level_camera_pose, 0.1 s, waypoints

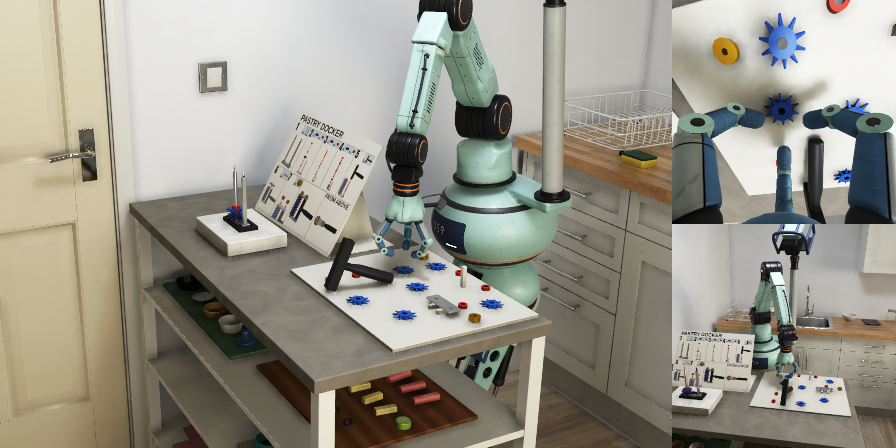R 165 804 2066, 0 100 1, -21 1 -98, 47, tips 0 -32 133, 27 15 132, -27 16 133. Base. Camera 1717, 0 33 94, 100 -1 0
R541701767500600501479501402047t500500500i500500500m500500500 B500500500

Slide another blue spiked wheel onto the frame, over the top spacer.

R541707767500600500479500402047i501501500m500500499
